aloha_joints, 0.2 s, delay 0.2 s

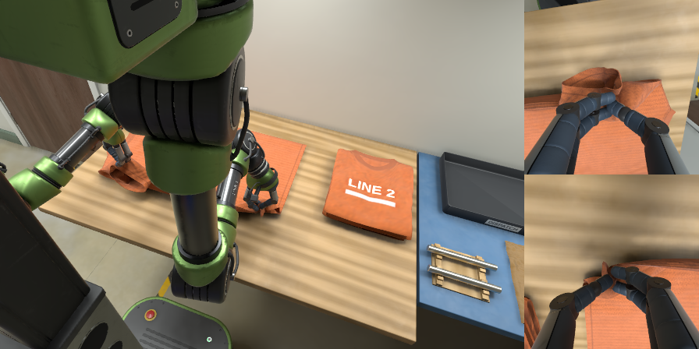R joints -12 -10 110 -40 -100 -94, 398 -225 74, -2 0 -100, -15 99 1, 0, tips 0 -7 142, 12 8 144, -12 7 144. L joints -13 -16 124 -42 -104 -101, 360 231 126, 0 0 -100, 21 98 0, 0, tips 0 2 142, 12 -4 144, -12 -5 144. Torso joints 710. Base. Camera -186 -394 843, 67 19 -72, 33 -94 6
[-0.222, -0.276, 2.157, -0.727, -1.818, -1.766, 0.00, 0.000, 0.002, 0.142, 0.012, -0.004, 0.144, -0.012, -0.005, 0.144, -0.204, -0.174, 1.917, -0.703, -1.750, -1.648, 0.00, 0.000, -0.007, 0.142, 0.012, 0.008, 0.144, -0.012, 0.007, 0.144, 0.710, 0.000, 0.000, 0.000]

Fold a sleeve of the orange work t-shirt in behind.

[-0.215, -0.268, 2.168, -0.721, -1.817, -1.789, 0.00, 0.000, -0.011, 0.134, 0.012, 0.008, 0.138, -0.012, 0.008, 0.138, -0.204, -0.163, 1.919, -0.708, -1.760, -1.669, 0.00, 0.000, 0.008, 0.134, 0.012, -0.003, 0.139, -0.012, -0.003, 0.139, 0.710, 0.000, 0.000, 0.000]
